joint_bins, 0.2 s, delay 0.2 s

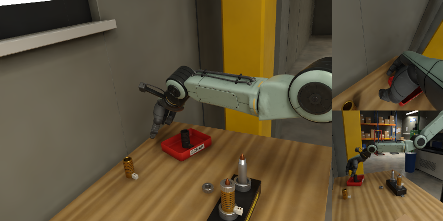R joints 19 42 49 -20 -50 68, 839 -282 132, 42 14 -90, 33 -94 0, 30, tips 20 22 148, 20 90 150, 8 52 89, -13 48 79. Torso joints 786. Base. Camera 403 431 553, 44 -81 -39, -90 -43 -11

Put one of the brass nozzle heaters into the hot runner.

118 135 119 126 129 133 66 128 128 128 128 128 128 128 128 128 128 128 128 128 128 128 128
